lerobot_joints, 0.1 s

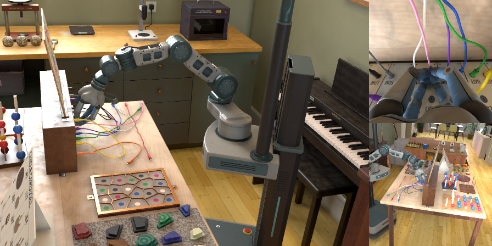R joints 60 -88 46 64 1 42 -44, 692 137 82, 43 21 -88, 25 91 34, 0, tips 0 -10 159, 13 0 159, 0 8 158, -10 0 159. Torso joints 554. Base. Camera 36 1670 925, 13 -88 -45, -98 -17 7
{"j1.pos": 60.4, "j2.pos": -87.9, "j3.pos": 45.5, "j4.pos": 64.0, "j5.pos": 1.0, "j6.pos": 42.1, "j7.pos": -44.1, "grip.pos": 0, "thumb_x.pos": 0.0, "thumb_y.pos": -9.6, "thumb_z.pos": 159.4, "index_x.pos": 13.1, "index_y.pos": 0.0, "index_z.pos": 158.8, "middle_x.pos": 0.0, "middle_y.pos": 7.6, "middle_z.pos": 157.8, "ring_x.pos": -9.9, "ring_y.pos": 0.0, "ring_z.pos": 159.4, "t1.pos": 553.8, "forward.pos": 0.0, "left.pos": 0.0, "turn_left.pos": 0.0}

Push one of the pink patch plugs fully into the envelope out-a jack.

{"j1.pos": 59.7, "j2.pos": -87.3, "j3.pos": 46.1, "j4.pos": 63.3, "j5.pos": 0.9, "j6.pos": 41.7, "j7.pos": -44.1, "grip.pos": 0, "thumb_x.pos": 0.0, "thumb_y.pos": 24.0, "thumb_z.pos": 134.9, "index_x.pos": -31.4, "index_y.pos": 0.0, "index_z.pos": 121.8, "middle_x.pos": 0.0, "middle_y.pos": -34.0, "middle_z.pos": 121.3, "ring_x.pos": 35.6, "ring_y.pos": 0.0, "ring_z.pos": 119.9, "t1.pos": 553.8, "forward.pos": 0.1, "left.pos": 0.0, "turn_left.pos": 0.0}
